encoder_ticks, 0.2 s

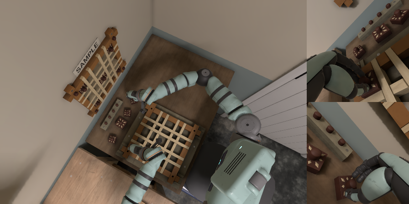R joints 83 50 -64 87 72 -81 82, 664 -146 36, 4 0 -100, 100 2 4, 24, tips 12 21 104, 18 57 105, 3 57 105. L joints 93 50 -73 122 90 -120 143, 507 89 63, 5 2 -100, -97 -22 -6, 12, tips 12 -27 104, 18 -52 105, 3 -50 105. Torso joints 169. Base. Camera 410 89 1091, 13 -25 -96, -88 -48 0
2996,2615,1320,3043,2873,1132,2984,24,12,21,104,18,57,105,3,57,105,3101,2620,1214,3436,3074,685,3679,12,12,-27,104,18,-52,105,3,-50,105,169,0,0,2048

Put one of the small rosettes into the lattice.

2996,2615,1320,3043,2873,1132,2984,24,12,21,104,18,57,105,3,57,105,3100,2619,1214,3434,3073,685,3678,8,13,-29,104,18,-50,105,4,-50,105,169,0,0,2048
